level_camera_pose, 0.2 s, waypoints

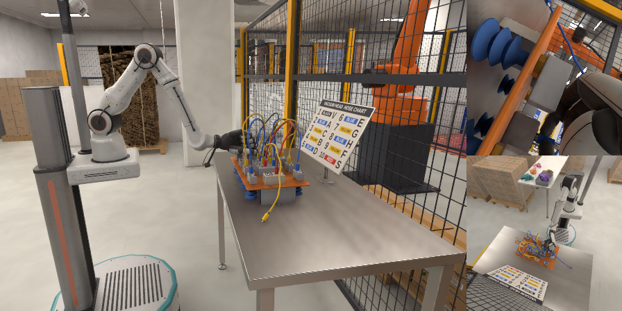R 116 355 1270, 91 21 -35, 37 -4 93, 0, tips 19 52 154, 26 79 157, 9 64 89, -14 61 79, -31 59 72. Base. Camera 1368, 0 28 96, 100 1 0
R529589567591521465537496593000t500500500i500500500m500500500r500500500l500500500 B500500500

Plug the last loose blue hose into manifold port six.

R528587567t507522488i505478485r499501499l501500500
